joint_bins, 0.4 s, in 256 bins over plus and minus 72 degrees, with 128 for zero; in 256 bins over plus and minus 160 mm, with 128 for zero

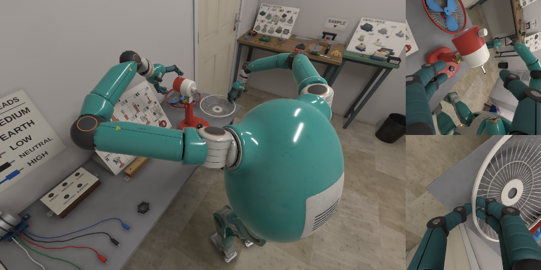R joints 100 64 -104 68 -49 56 101, 588 -284 40, 1 35 -94, 3 94 35, 1, tips 0 -9 146, 12 9 147, -12 10 147. L joints 93 89 -55 108 -51 57 -57, 505 167 348, 24 -72 -65, -19 -69 70, 89, tips 0 54 145, 12 -53 147, -12 -53 146. Torso joints 433. Base. Camera -226 452 796, 59 -37 -71, -51 -86 2

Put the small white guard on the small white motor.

131 130 128 130 128 130 130 1 128 142 118 128 117 122 128 116 121 128 128 128 128 128 128 128 181 128 128 128 128 128 128 128 128 128 128 128 128 128
